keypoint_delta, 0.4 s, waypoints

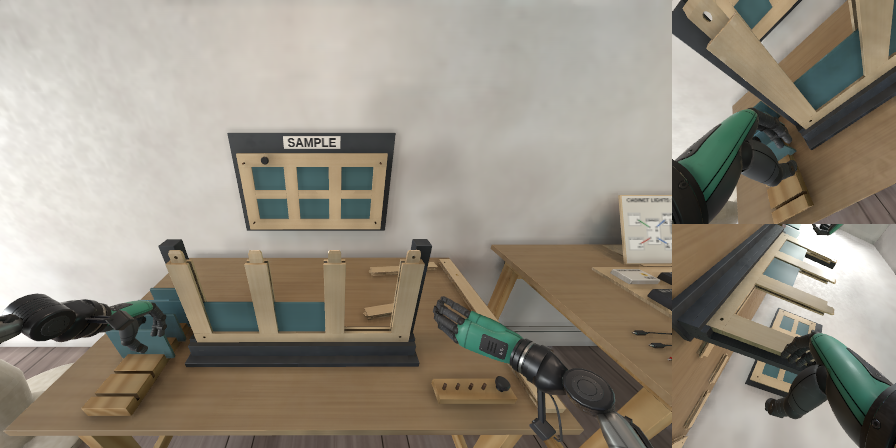R 289 434 379, 12 31 94, -99 -8 15, 67, tips 15 6 124, 21 88 126, 4 87 126, -13 88 122, -28 90 109. L -439 479 353, 1 100 0, -4 0 -100, 26, tips 15 -26 124, 24 -68 126, 6 -67 125, -10 -40 66, -21 -39 59. Base. Head 0 24. Camera 1424, 0 44 90, 100 0 0

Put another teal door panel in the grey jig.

R500500500505500500496500501i500501500m500501500r500501500l500500500 L374532574500501501498500501t500500500i500500500m500500500r500500499l500500500 B500500500
